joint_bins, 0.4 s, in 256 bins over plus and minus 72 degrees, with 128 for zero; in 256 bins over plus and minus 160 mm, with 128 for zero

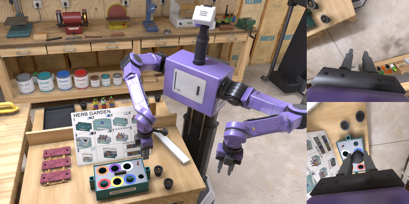R joints 114 -1 58 69 -30 -85 117, 535 43 251, 0 0 -100, 57 82 0, 34. L joints 146 80 43 114 -41 -115 91, 430 384 313, 0 0 -100, -38 92 0, 30. Torso joints 832. Base. Camera 1180 574 1152, -64 -49 -59, -63 77 4

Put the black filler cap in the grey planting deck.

115 128 121 128 114 144 125 65 128 128 128 128 128 128 128 83 129 128 128 128
